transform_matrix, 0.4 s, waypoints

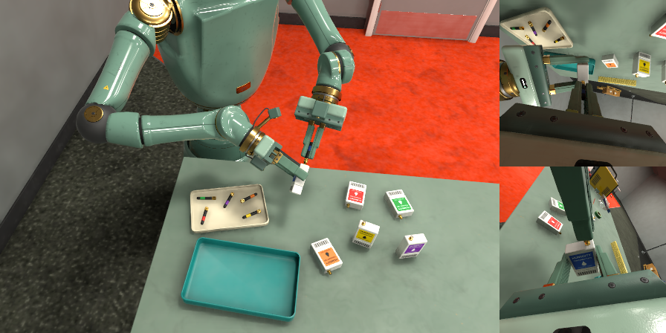R 584 -170 118, 86 36 -37, 49 -37 79, 44. L 570 -137 161, 39 -70 -60, 87 50 -1, 7. Camera 942 -617 791, -51 42 -75, 63 78 1
right matrix: -0.146 0.493 0.858 0.584 0.857 -0.370 0.358 -0.170 0.494 0.788 -0.368 0.118; gripper: 0.044
left matrix: -0.305 0.868 0.391 0.570 0.511 0.496 -0.702 -0.137 -0.803 -0.014 -0.595 0.161; gripper: 0.007

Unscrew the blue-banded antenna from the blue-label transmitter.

right matrix: -0.140 0.492 0.859 0.585 0.859 -0.372 0.353 -0.172 0.493 0.787 -0.370 0.118; gripper: 0.034
left matrix: -0.297 0.869 0.396 0.569 0.511 0.495 -0.703 -0.135 -0.807 -0.006 -0.591 0.163; gripper: 0.022
